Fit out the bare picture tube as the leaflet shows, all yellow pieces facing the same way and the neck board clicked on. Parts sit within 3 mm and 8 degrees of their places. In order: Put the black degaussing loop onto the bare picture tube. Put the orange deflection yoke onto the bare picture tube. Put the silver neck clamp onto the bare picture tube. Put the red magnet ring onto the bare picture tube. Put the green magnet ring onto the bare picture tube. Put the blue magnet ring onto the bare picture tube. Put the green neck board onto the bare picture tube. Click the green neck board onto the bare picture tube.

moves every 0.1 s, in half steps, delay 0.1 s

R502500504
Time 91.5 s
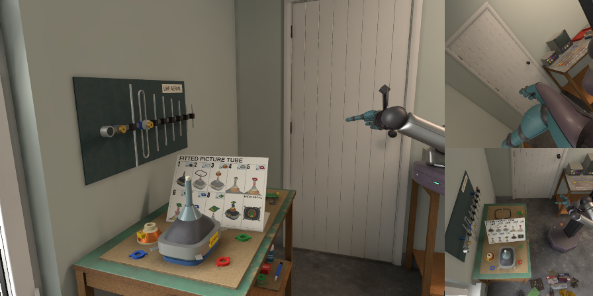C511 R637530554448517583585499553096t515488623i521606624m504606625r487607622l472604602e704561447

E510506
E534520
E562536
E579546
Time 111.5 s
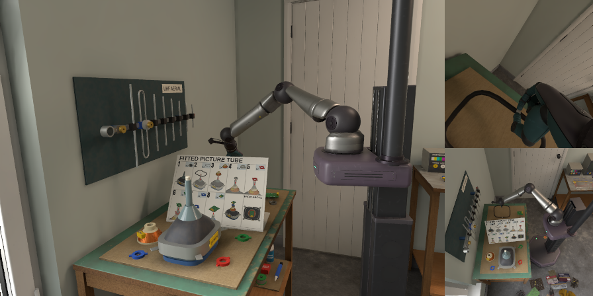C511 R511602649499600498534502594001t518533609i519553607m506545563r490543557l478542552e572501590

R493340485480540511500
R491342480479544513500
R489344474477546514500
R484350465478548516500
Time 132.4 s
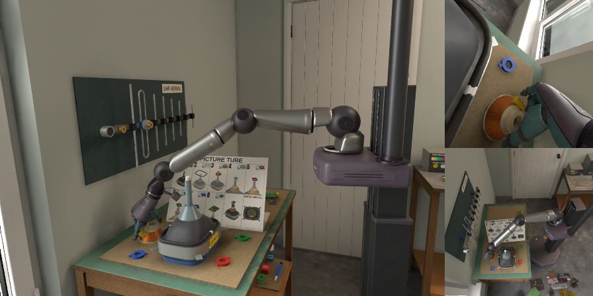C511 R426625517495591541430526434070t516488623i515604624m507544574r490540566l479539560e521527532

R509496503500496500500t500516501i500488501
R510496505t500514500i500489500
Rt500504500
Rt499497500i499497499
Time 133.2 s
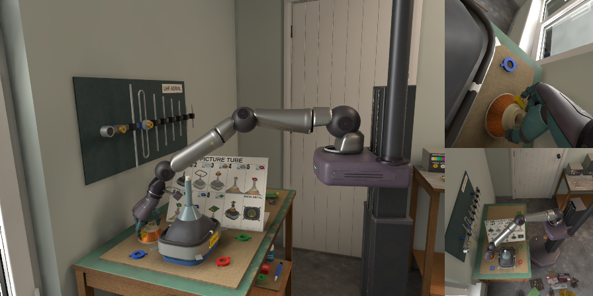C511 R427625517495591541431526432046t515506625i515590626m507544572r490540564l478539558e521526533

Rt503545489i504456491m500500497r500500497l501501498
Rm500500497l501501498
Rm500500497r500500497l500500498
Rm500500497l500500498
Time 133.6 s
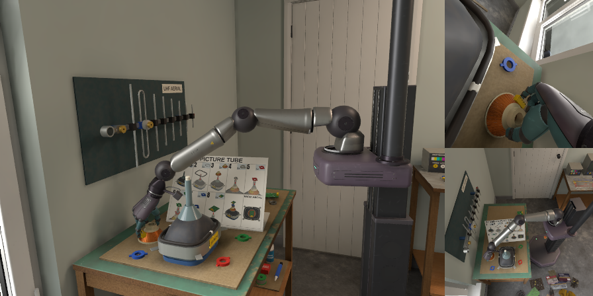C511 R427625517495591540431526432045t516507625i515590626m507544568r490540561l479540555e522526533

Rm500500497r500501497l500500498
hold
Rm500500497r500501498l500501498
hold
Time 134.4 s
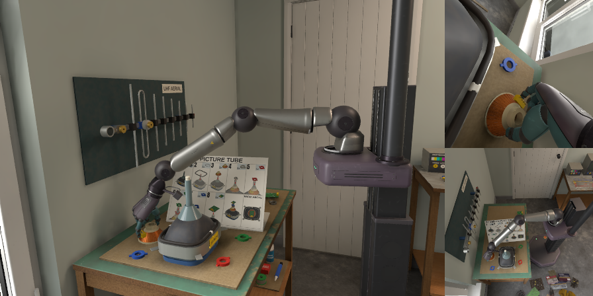C511 R427624517495591540431526432045t516508624i515590626m507545563r490542557l478542551e522525533

R507382502500470500500t502543490i504455491r499501499
R509370501500462500500
R509370501500454500500
R508374499500450500500
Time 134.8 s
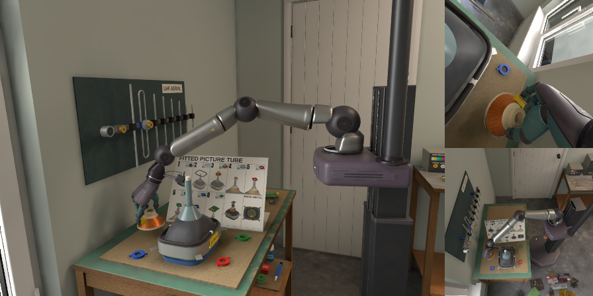C511 R427609517489591540442526423045t515507624i516590626m507545562r490543556l478542551e524516538

R508380499500448500500
R508384499500448500500
R510390499500446500500
R511392501500446500500e510496524
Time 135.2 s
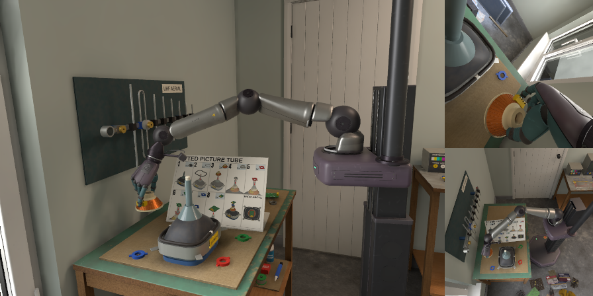C511 R427591517479591536464527411045t515508624i517590626m507545562r490543556l478542551e527510544

R513396500500446500500
R513398502500446500500t504543490
R515400499499446498500
R516400499499446498500
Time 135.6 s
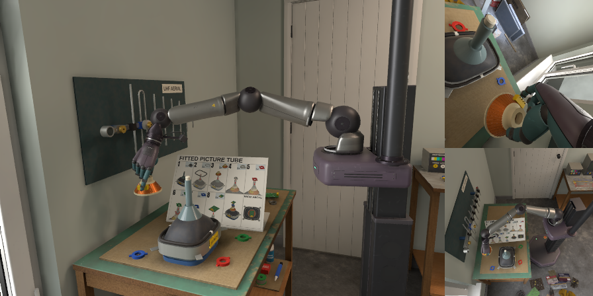C511 R428576516469591528491527404045t515508624i517590626m507545562r490543556l478542551e529508548

R520400496499446498500
R523402494500446500500
R528406491500446500500
R536412488500448500500
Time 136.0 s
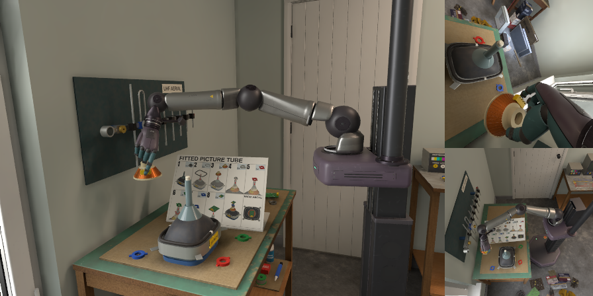C511 R430561515463591519518527405045t515507624i517590626m507545562r490543556l478542551e528506545

R551426481500448500500
R565444472500448500500e513480519
R579466465500446500500t504544490
R587480463500446500500
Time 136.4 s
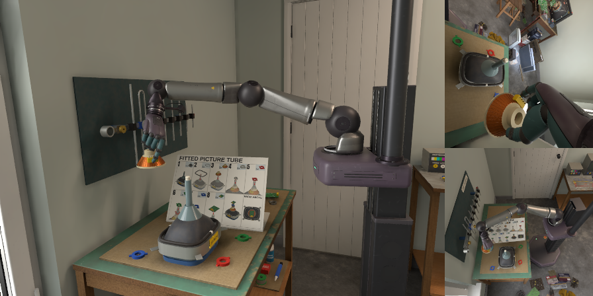C511 R437551511459591508543527414045t515507624i517590626m507545562r490543556l478542551e529502545

R592490459499446498500
R596494458499446498500
R599498455499446498500
R601498454500446500500
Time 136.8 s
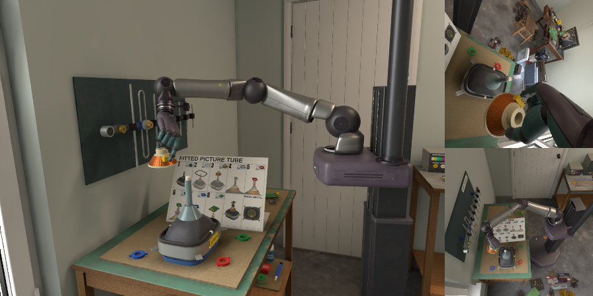C511 R450550505459591496565526429045t516508625i517590626m507545562r490543556l478542551e534499552

R605502453500446500500
R603508454500448500500t505544490i502455491
R588522460499454498500
R566534470499462498500
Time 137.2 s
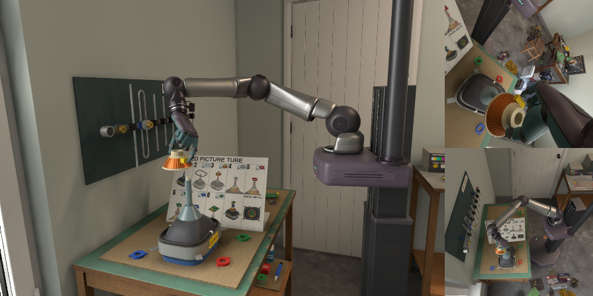C511 R465550497461591485582527450045t517507625i514590626m507545562r490543556l478542551e538496557

R541532482499474498500
Rt500544490
hold
Rt498544490
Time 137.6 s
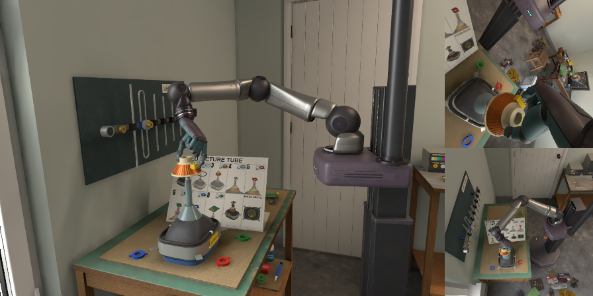C511 R471555494464591480589526462045t519507625i512590625m507545562r490543556l478542551e538497559

hold
hold
R503500503501492502500
R503504503501484502500
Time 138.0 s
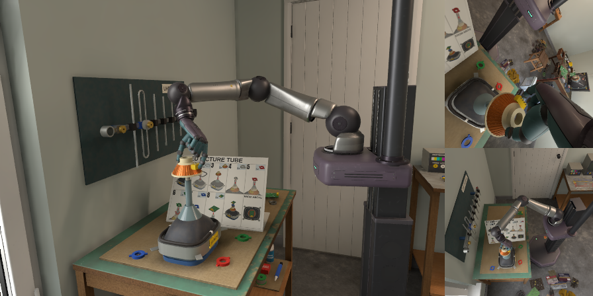C511 R472555494465591480589526462045t517507625i512590625m507545562r490543556l478542551e538498559

R504506505503476503500
R503508503503474503500t499544489
R503512503501480502500
R503518503
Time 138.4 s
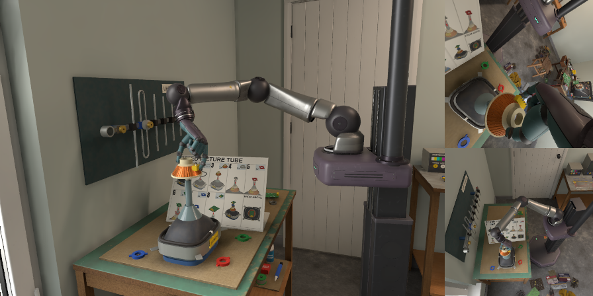C511 R472557494466591477592527473045t516507625i513590625m507545562r490543556l478542551e537498558

R503526503
R503530503
R504530501
R504528501
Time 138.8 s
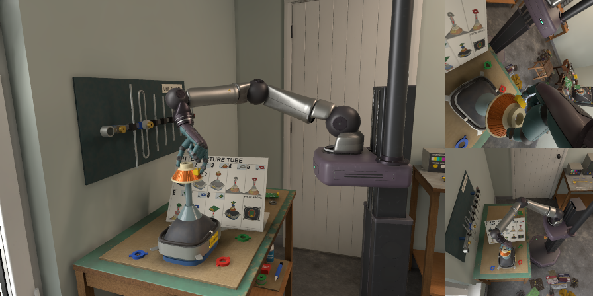C511 R472561494467591475593527476045t514508624i513590625m507545562r490543556l478542551e536500558

R504528501
R503526501
R503528501
R503530501
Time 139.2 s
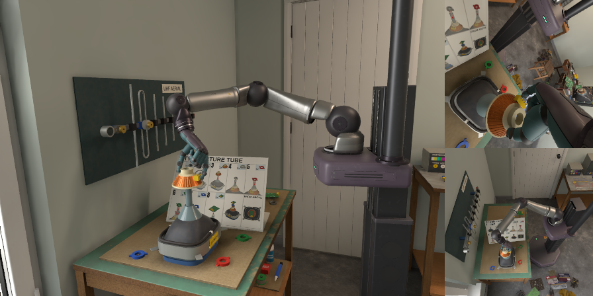C511 R472565494467591475593527476045t514508624i513590625m507545562r490543556l478542551e536502558

R503536501
R503544501
R503550501
R503554501
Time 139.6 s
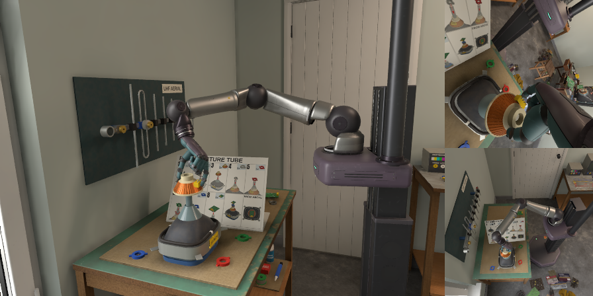C511 R472571494467591475593527476044t514508624i513591625m507545562r490543556l478542551e535505559

R503558501t501542490
R502558499
R504556501t500540491i506457493
R502558499
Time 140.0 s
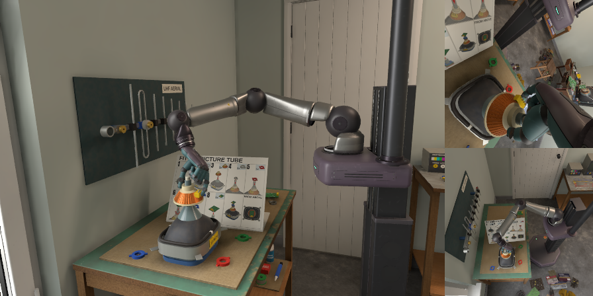C511 R472580494467591475593527476044t514509624i513590625m507545562r490543556l478542551e534509559

R502556499
R502556499t502540491i503456492
R502546499
R502534499t504540491
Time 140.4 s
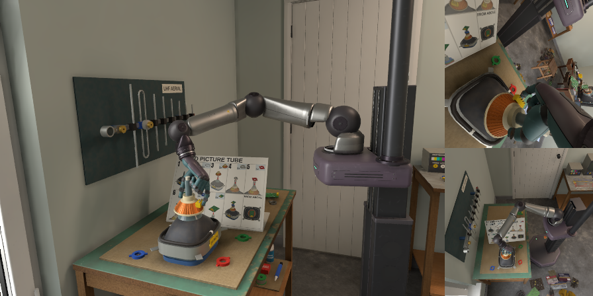C511 R472589495467591475593527476044t512509624i516591626m507545562r490543556l478542551e533513559

hold
hold
hold
R501500497503506501500t504541490i504455491
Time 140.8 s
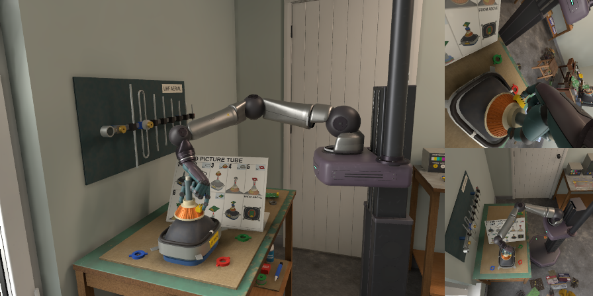C511 R472592494467591475593527476044t513509624i515590626m507545562r490543556l478542551e533516559

R501498497502512499500
R501498497502512499500
R499498498500510500500
hold
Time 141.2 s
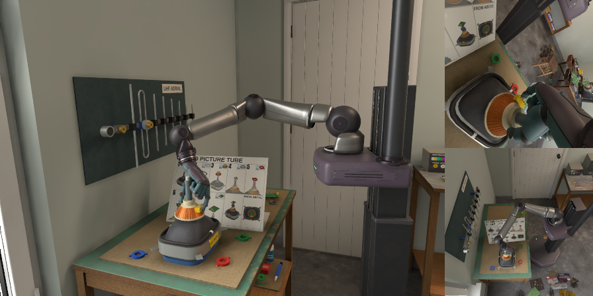C511 R472592494466591477592527472044t514509624i513590625m507545562r490543556l478542551e533515559

R500498500
hold
hold
R500500500t500522497i503476499
Rt499500500i500499500
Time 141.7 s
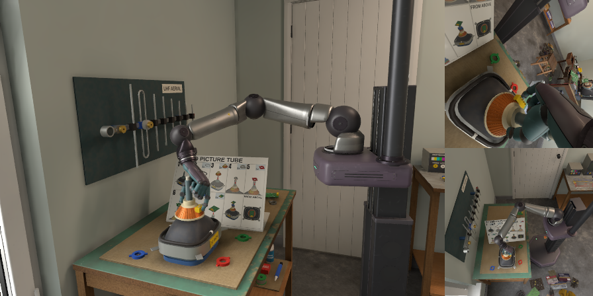C511 R472592494465591478591527470044t515509624i513590625m507545562r490543556l478542551e533515560

Rt500498500i500502500
Rt500496500i500504500
Rt500486499i500510500m500499503r500499502l500499501
Rt501484499i502514497m500499505r501497503l500500503
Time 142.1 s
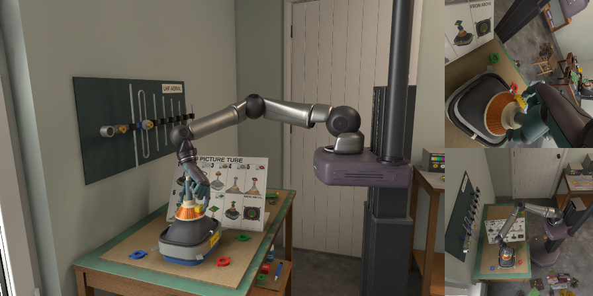C511 R472592494465591478591528470050t515505624i513595625m507546562r490543556l478542551e533515560

Rt500489500i502508499m500498510r500498506l500499503
Rt500498500i501500501m499499507r500499504l501498506
Ri501494502m499498509r500500503
Rm499500508r500500502l500500503
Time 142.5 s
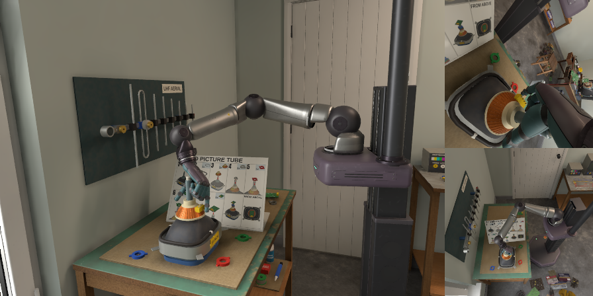C511 R472592494465591478591528470068t515491624i514604624m506544571r490540561l478540556e533515560

Rm500500508r500500502l500500502
Rt500502500r500500502
Rt500502500r500500502
Rt500503499m500500503r500500502
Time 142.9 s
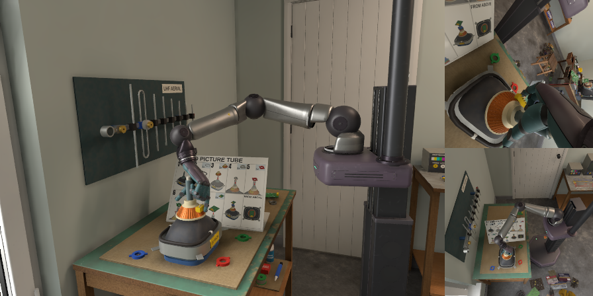C511 R472592494465591478591528470064t515493624i515600625m506545578r490540564l478539559e533515560

Rt499500497m500498501r500500502l501500501
Rt500498499m500498500
Rt500498501m500497499
hold
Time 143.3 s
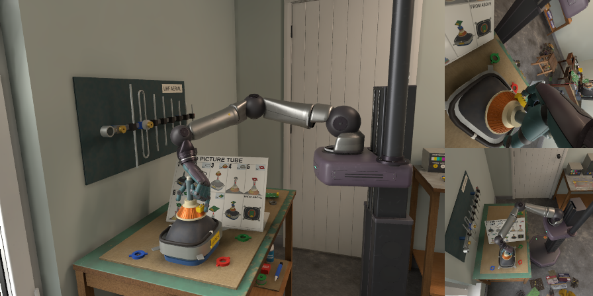C511 R472592494465591478591528470063t515494623i515600625m506545579r490540566l479539560e533515560

Rm501497498
Rm501497498
Rm501497497
R498492507m500496497
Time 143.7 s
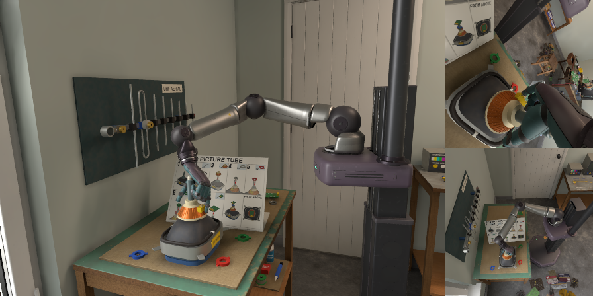C511 R473592493465591478591528470064t515494624i515600625m506546577r490540566l479539560e533515560

R501486508m500496497
R507474515m500495497
R515460520m500496498
R519442540503496497500m500495498
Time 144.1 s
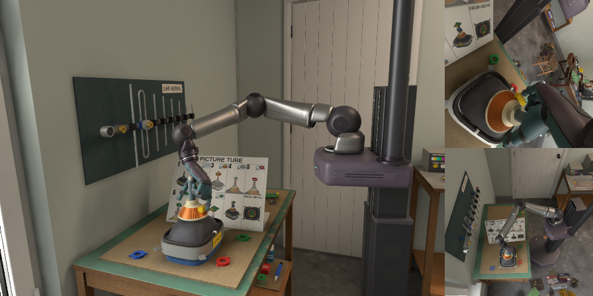C511 R474591494464591478591529470064t515494624i515600625m506545575r490540566l479539560e534514561

R519424565507490496500m500496498
R518416587515478495500
R514416599522470495500m500502500
R512422599528462497500
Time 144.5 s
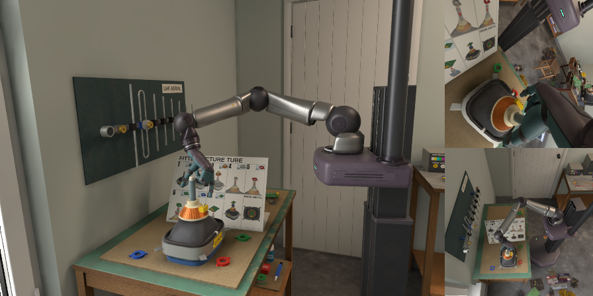C511 R476581503466592480593529477061t515494624i515600625m506541573r490540566l479539560e538508564

R509428598530458503500m500502501
R507432599532456508500
R507436599532456513500
R507442599530456515500
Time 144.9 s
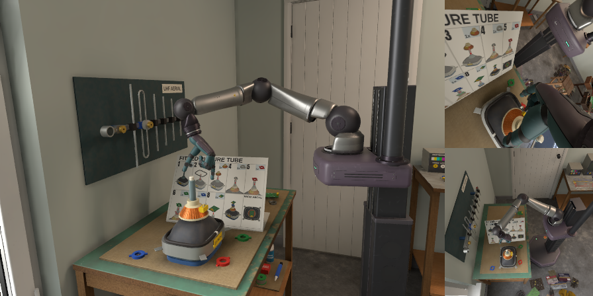C511 R477570518468594487595532502063t515494624i515600625m506543574r490540566l479539560e541499564

R507446597527456518500
R506450595526456521500
R505452593523456524500
R505454593521454525500e567460537
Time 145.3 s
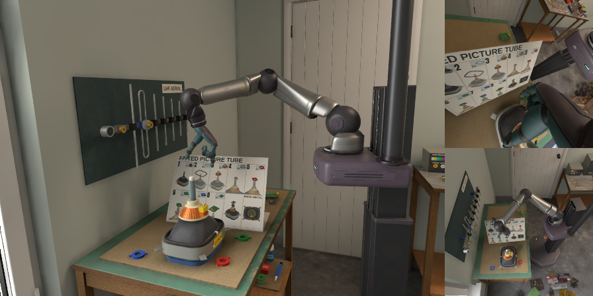C511 R478562533462592492588539528063t515494624i515600625m506543574r490540566l479539560e548490567

R505456593518454523500
R505460593518452523500
R503462592518454522500
R504470575514462518500
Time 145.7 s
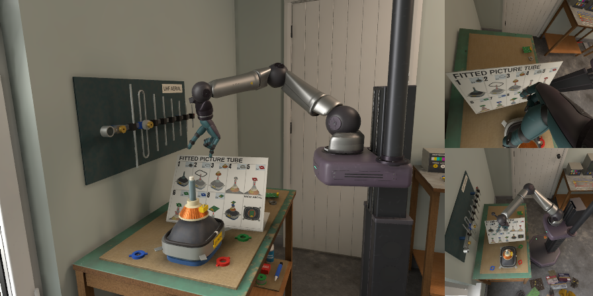C511 R478556547452587490573545552063t515494624i515600625m506543574r490540566l479539560e559484573

hold
hold
hold
R503498501
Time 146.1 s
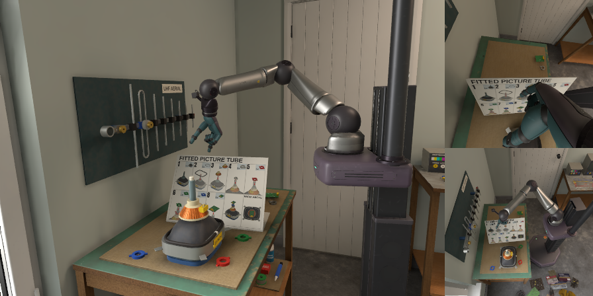C511 R478553554448585488562547563063t515494624i515600625m506543574r490540566l479539560e567481577

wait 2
Ri500501500
Rt500498500i500502500
Rt500496499i500504499
Rt500495499i500504499
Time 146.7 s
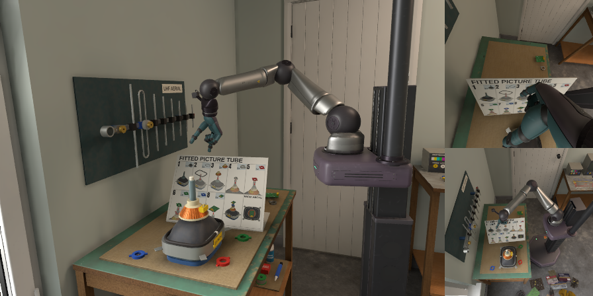C511 R478553554448585488562547563065t515492624i515602625m506543574r490540566l479539560e567481577

Rt500496499i500503499
hold
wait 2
R501492527506486504500t500502501i500498501
R502484556509470510500t500512501i500489501
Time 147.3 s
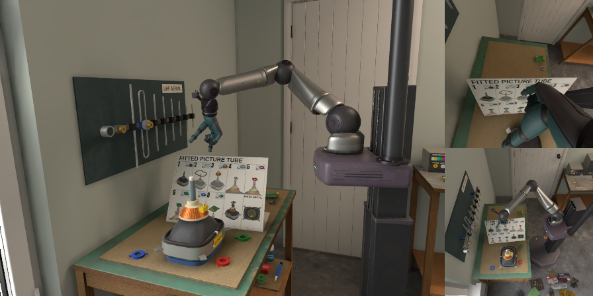C511 R478553554448585488562547563071t515488623i515605624m506543574r490540566l479539560e567481577

R502480582515458514500t500511501i500489501
R503478594518452515500t500512500i500487498
R504484596521452514500t500510495i500487489
R504490596523452513500t500512488i501486483
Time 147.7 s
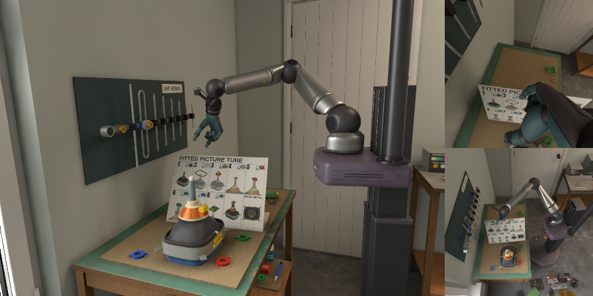C511 R477550566446582483544545577050t515502624i515590624m506543574r490540566l479539560e575481580

R507498592525452513500t501514487i500492492e568514534
R511504591527452512500t501515496i501491500m500500498r500500498l500500498e568518534
R519514589529454511500t500502495i500500497m500501500r500500499l500499500
R522522585530454513500t498498495m500500501r500500501
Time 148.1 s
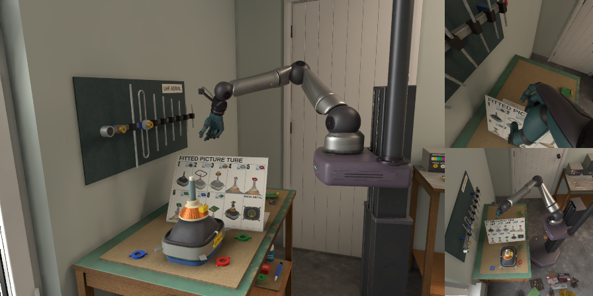C511 R478550580445581480520536591025t516519614i516576614m506543573r490540565l479539559e585482585

R530532579532456513500t500496494r500500501l500500501
R536540570532456513500
R543548561530456515500
R551552553530456515500e587536526
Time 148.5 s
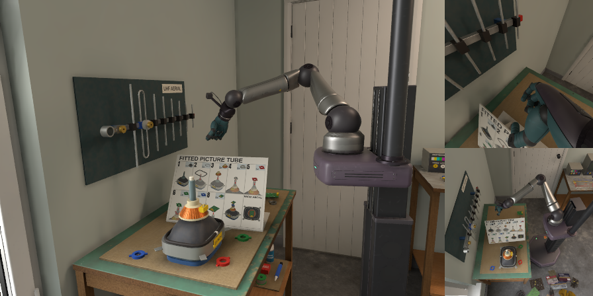C511 R482555592445581480496522598030t516515608i516579608m506543575r490540566l479539560e596485590

R557556544528456516500e591546527
R563560538527454517500
R568562532524454515500
R572564527522452516500
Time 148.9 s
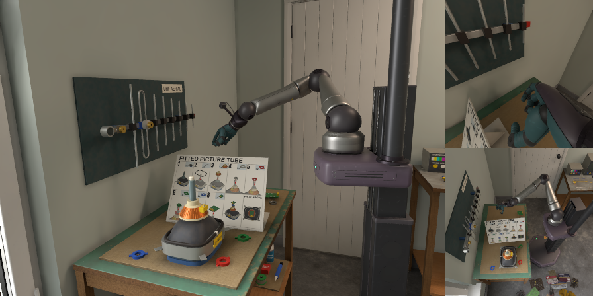C511 R490563599443580479472506596030t516515608i516579608m506543575r490540566l479539560e609491594

R575564522520450515500
R576564519516448511500
R576564515513446508500
R576562513511446507500
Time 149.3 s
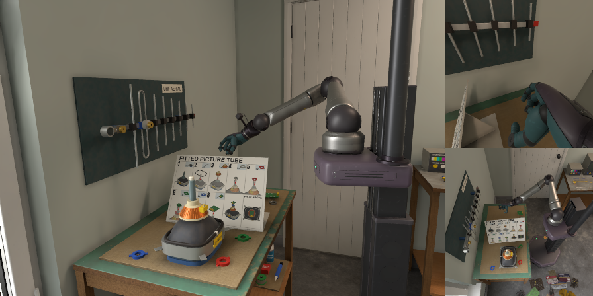C511 R501573603444578472449494586030t516515608i516579608m506543575r490540566l479539560e624499595

R575560511508446504500
R575558511506446500500
R575558509505446496500
R574556507506446494500
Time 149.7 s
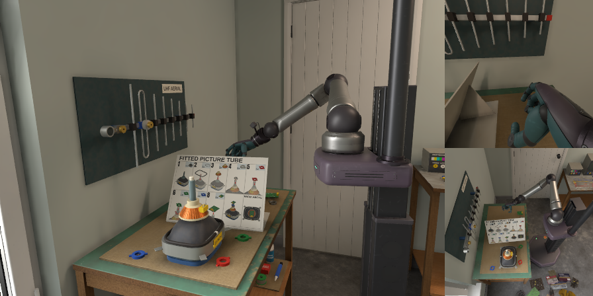C511 R512583605452579461427489568030t516515608i516579608m506543575r490540566l479539560e628496593

R573556505506446492500
R573554503505446490500
R570554502506446487500
R570554500508446487500
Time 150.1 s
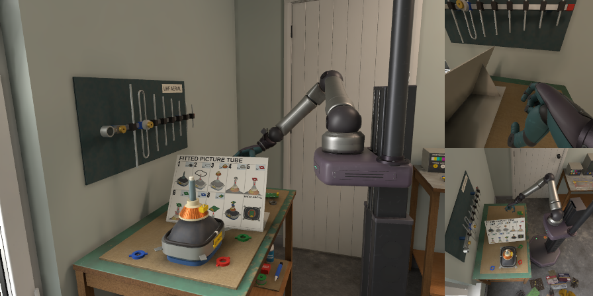C511 R523591605467582452411491545030t516515608i516579608m506543575r490540566l479539560e623492593

R569556498510446486500
R571556498510446486500
R572558495513446487500
R574560495513446489500
